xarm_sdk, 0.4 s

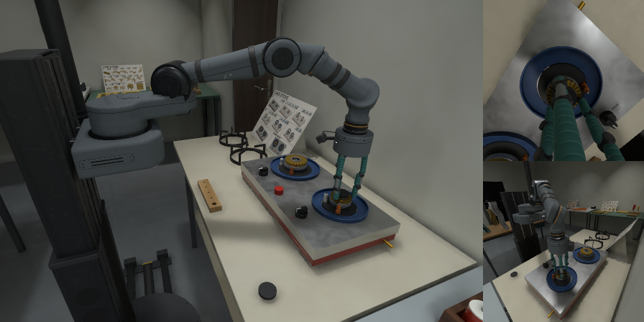R 663 -195 134, 0 0 -100, -19 -98 0, 54. Base. Camera 109 -728 588, 33 83 -45, 93 -37 1
arm.set_servo_cartesian([663.4, -195.2, 134.2, 179.9, -0.3, -10.8])
arm.set_gripper_position(356)
base.move(0.0, 0.0, 0.0)

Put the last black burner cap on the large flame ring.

arm.set_servo_cartesian([655.1, -198.5, 154.5, 179.9, -0.3, -10.8])
arm.set_gripper_position(396)
base.move(-0.1, 0.0, 0.0)
